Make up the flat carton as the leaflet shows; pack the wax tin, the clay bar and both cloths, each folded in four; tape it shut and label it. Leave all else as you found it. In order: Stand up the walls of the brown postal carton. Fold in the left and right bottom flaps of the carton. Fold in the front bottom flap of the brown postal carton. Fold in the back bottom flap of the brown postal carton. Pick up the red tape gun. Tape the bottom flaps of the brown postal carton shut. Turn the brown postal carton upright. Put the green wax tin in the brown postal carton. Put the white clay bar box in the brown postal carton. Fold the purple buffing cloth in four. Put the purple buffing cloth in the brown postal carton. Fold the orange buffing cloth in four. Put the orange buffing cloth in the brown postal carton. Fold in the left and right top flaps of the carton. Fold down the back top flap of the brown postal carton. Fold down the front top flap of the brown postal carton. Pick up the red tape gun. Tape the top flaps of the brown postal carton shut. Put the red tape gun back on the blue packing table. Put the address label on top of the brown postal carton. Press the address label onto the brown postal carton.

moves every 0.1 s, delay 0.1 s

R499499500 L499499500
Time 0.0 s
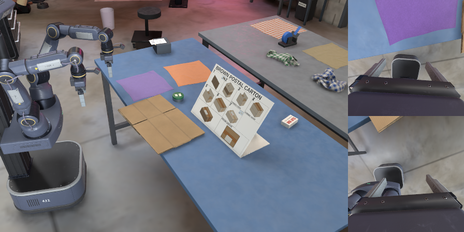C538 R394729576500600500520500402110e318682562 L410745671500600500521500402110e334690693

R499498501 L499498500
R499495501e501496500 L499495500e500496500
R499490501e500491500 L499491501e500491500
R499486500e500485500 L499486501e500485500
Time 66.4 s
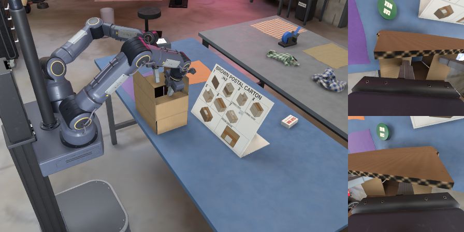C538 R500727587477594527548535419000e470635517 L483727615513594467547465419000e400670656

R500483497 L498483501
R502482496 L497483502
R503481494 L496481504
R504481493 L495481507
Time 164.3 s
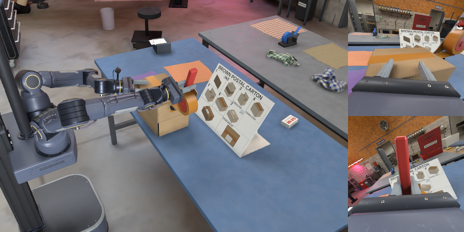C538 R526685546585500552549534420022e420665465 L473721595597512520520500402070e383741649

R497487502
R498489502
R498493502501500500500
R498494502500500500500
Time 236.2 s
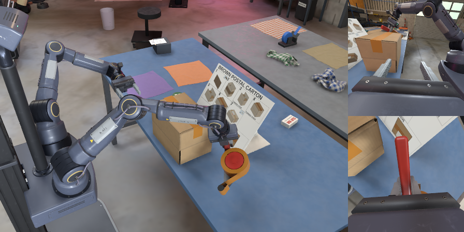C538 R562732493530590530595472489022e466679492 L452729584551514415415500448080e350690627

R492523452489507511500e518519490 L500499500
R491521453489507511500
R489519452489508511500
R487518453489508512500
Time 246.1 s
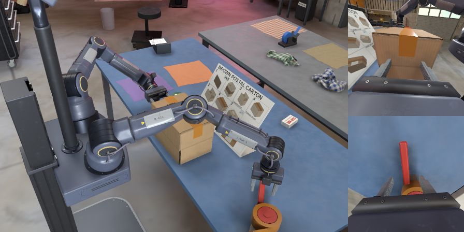C538 R594755455500600500596500472070e524675483 L495741580551514415414500448080e402687635

R497498501501500500500
R491495508506498500500e498493503
R484491516511495501503e496486503
R480488520514493502500e495482500
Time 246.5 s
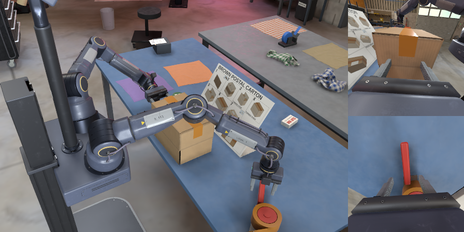C538 R593754456500600503596501473070e523673484 L495741580551514415414500448080e402687635

R479487521515493502504
R479487520515493502500
R478487520515493502500
R479487520514493502500
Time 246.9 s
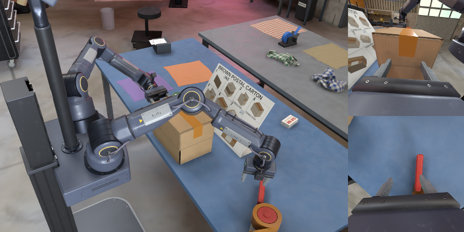C538 R585749465496597523598508483074e520665483 L495741580551514415414500448080e402687635

R479487521514493502503
R479487520514493502500e497490496
R478487520515493503500
R479487519515494502500
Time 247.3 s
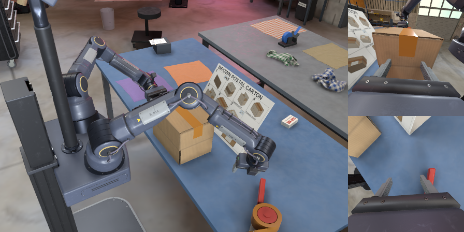C538 R576744474491590542599512495077e518658481 L495741580551514415414500448080e402687635

R479487519515493502503
R479486519515493502500
R478487519514493502500
R477490520515493502500e499497497
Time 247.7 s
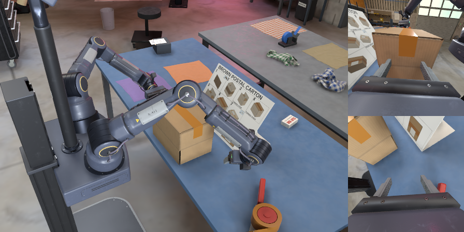C538 R568739482483580558599515508080e517654478 L495741580551514415414500448080e402687635

R478495520515493502500
R478498520515493503500
R478498519515493503500
R477498519516493502500
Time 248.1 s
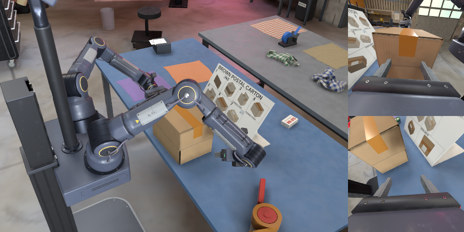C538 R559737490475565571597515521080e516653476 L495741580551514415414500448080e402687635

R477498519516493502500
R477498519515493502500
R478498518515493502500
R478498518515493502500e505509492
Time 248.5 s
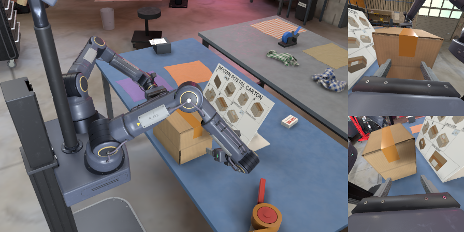C538 R550736498465547581594511533080e518655474 L495741580551514415414500448080e402687635

R478498518515493502500e505508488
R477497518515493502500e505508486
R478498517514493502500e506511486
R483504515511494502500e507515487
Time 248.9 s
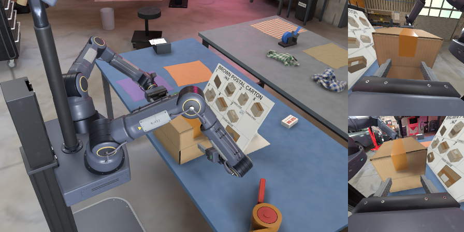C538 R541736506456528585589505544080e520658470 L495741580551514415414500448080e402687635

R490510512507496501500e507516489
R493513510506498500500e507517489
R493512509505498500500e507518490
R493508509e504511492 L501499496
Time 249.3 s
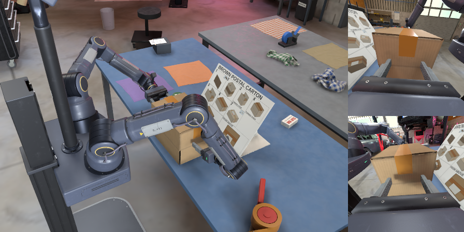C538 R536739512450516585586501551080e522664465 L495741580551514415414500448080e402687635

R494503508e501503495 L503499493
R495499508 L504499491
R495499507500500500500 L504500492
R495499506 L503499493
